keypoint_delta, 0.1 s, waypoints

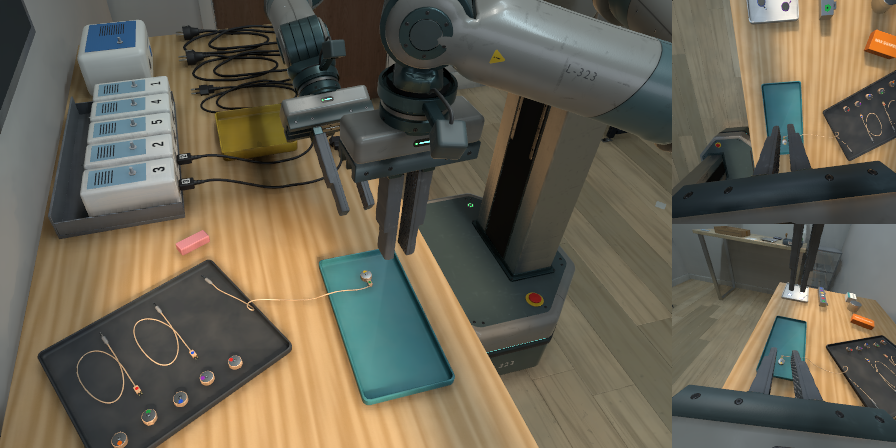R 26 496 576, 29 56 -78, -94 1 -34, 26. L 68 429 429, -2 100 0, -95 -2 -32, 14. Camera 605, 0 68 73, 100 0 0

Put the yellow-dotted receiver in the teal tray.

R501498503498498497498498497 L501501501499500498499500498
